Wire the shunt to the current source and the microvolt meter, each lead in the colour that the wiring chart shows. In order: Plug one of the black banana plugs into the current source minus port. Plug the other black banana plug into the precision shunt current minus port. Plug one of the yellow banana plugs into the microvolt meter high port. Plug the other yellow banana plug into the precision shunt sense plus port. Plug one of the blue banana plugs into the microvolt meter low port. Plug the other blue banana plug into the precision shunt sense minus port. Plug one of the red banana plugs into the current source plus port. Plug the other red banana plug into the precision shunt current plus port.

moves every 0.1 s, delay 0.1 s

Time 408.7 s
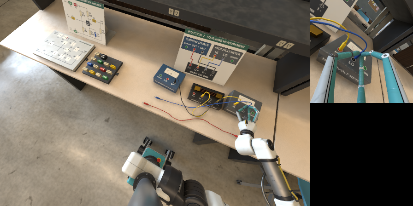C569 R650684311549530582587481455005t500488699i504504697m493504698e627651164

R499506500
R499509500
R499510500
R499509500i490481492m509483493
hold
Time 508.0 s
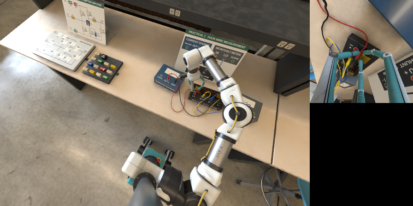C569 R575699350534593483539503592020t500488698i511506698m478510697e585623280

hold
hold
hold
hold
hold
hold
hold
Ri492501498
Rm511498499
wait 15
R501505499
R501502499t500491501i507505501m506500503
R501494499t500490501i509506501m506500504
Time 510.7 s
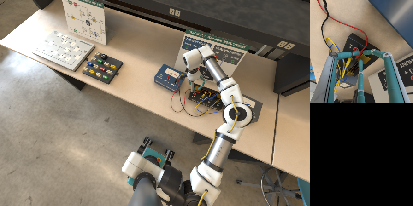C569 R575699350534593483539503592021t500487699i512506698m478510697e585623280

R500486499t500492501i509506501m506500504
R499479499t500499500i502501500m505501502
R498475499t500502500i498499500m502500500
R498480498m499500499
Rm498500499
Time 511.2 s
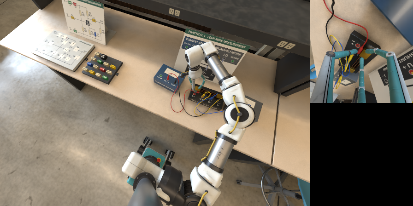C569 R574692349533593483539503592028t500479699i518511699m485510701e584620278

Rm498500499
R498499500
hold
hold
hold
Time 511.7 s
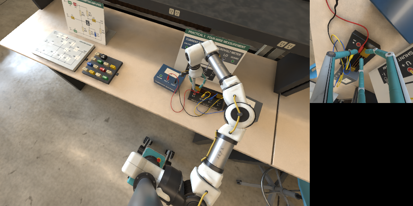C569 R574690349533593483539503592028t500479699i518510699m483510699e583619278

hold
R499500499
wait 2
R493501501501500500500t500505500i496498500m504498500
R487503502502500501500
R481507503503500503500t500505500i496498500m504498500e497503504
R481511504504500505500t500503499i496497499m504498499
R485515503504500505500t500508498i490494497m509494497
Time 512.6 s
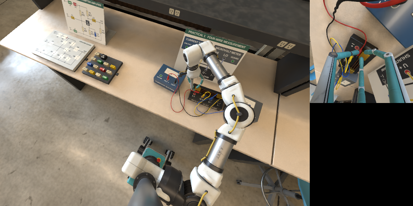C569 R570692350531594485539502592018t500485699i513508699m487508699e583619278

R489517502504500504500t500499500i500500501m500500501
R493516500t500497501
R496514499t500500501i501501501m499501501
Ri496497500m504497500
R499504499t500504500
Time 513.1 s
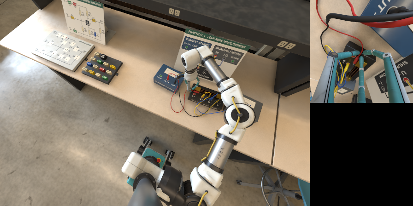C569 R566699351527596489539500592012t500488699i510506699m490506699e585621278

Rt500504500i496498500m504498500
Rt500505500i495498500m505498500
Rt500505500i495497500m505497500
Rt500506499i494497499m506496499
Rt500507499i493496499m507496499
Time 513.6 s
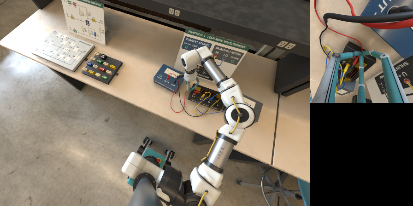C569 R566699350527596489539500592004t500491700i507504701m493504701e585622278

Rt500504499i496498498m504498498
Rt500508497i490494495m511494495
Rt500514494i483490492m518490492
Rt500518493i478487490m522487490
R499499499500501500500
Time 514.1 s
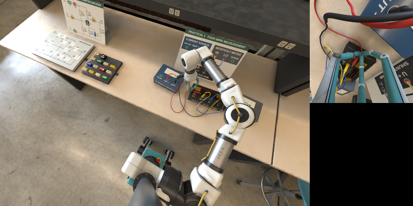C569 R566699350527596489539500592001t500493700i507504700m495504700e585622278

R498499497500505500500
R497499494501510501500
R496499491501516501500
R496498490500520501500
R496498490500522500500
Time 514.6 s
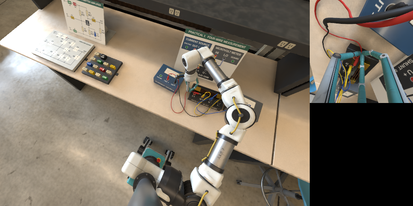C569 R566699348524596486550500587000t500493700i507503701m499504699e586622278

R496498491500522499500
R495499490500520499500
R496499491499516499500
R497499493499510500500
hold
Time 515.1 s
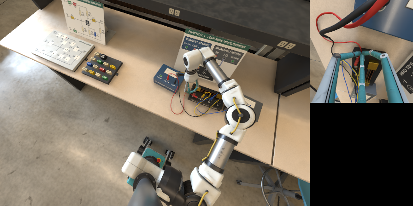C569 R564699345520596480571500570000t500493700i507503701m499503699e586623278

hold
hold
hold
hold
hold
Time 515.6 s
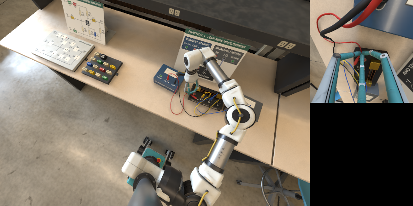C569 R564699344519596478574500567000t500493700i507503701m499503699e586623278

R498499500501494501500
R498498500501488502500
R498498500502482504500
R499497500502480504500
R499498500502481504500
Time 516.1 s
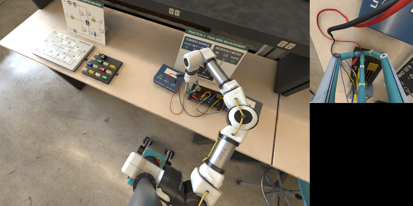C569 R564699344519596482564501577000t500493700i507503701m499503699e588623277

R499498500501484503500t500517493e506497494
R498499500501490501500t500511495i485492493m509492494
Rt500501498i496499497m497499498
R499499500500498500500t500494499i505503499m489503500
R499499500t500493500i506504499m488504501
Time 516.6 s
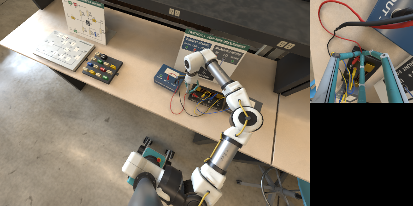C569 R564699345519597487549501587002t500491699i507504700m498504698e591622275

Rt500494500i506504500m489504502
Rt500498500i502502500m496502501
Rm500500501
Rt500497500i503502500m498501500
R499495499t500495500i505503500m496502499
R500490499i504502500
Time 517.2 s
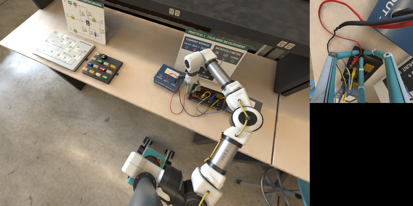C569 R564699345519597487549502587019t500484699i514508699m486508700e591622275

R504484497m498502500
R507482496499499498500
R511482494497497495500
R512485494496495493500
R511489495494493491500
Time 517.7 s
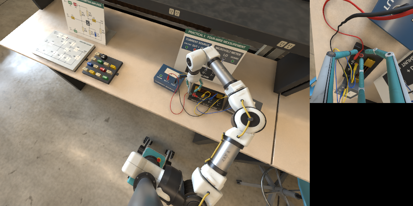C569 R567694344521597487548502588028t500480699i517510699m482511699e591619274

R509493496494493491500
R505496497495495493500
hold
R500498499499499498500
hold
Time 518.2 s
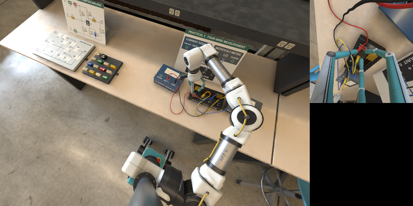C569 R571691342532593482541504591028t500480699i517510699m482511699e587617275

hold
R498499499
R498503499500503500500
R498511498500508500500
R498518498500511500500
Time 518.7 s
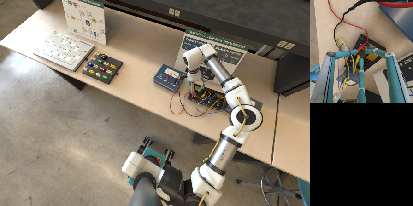C569 R572691342532593481542504591028t500480699i517510699m482511699e587617275

R498521498500511500500
R498520498
R498516498
R498511499t500504500i496498500m504497500
Ri498498501
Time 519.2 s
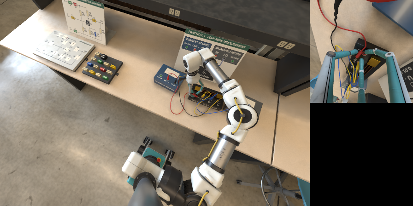C569 R571699342530593478552503585026t500480699i515510698m483510699e587622277

R500506498t500504500m504497500
Rt500504500i500498502m504498500
Rt500504500i500498502m504498500
Rt500499500m504498500
Rm500499500
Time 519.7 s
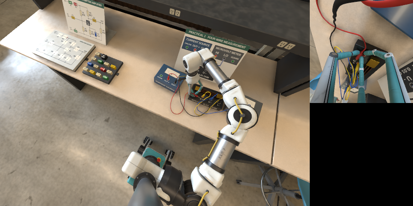C569 R571700342530593479552503585015t500487699i511510698m489507700e588622277

Ri500497502m499500500
hold
hold
Ri500497502
hold
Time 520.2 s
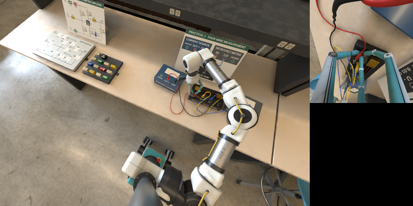C569 R571700342530593479552503585015t500484699i510509698m489507700e588622277

hold
Ri500497502
hold
Ri500497502
Ri500497502
Rt500505499i498496500m506496498
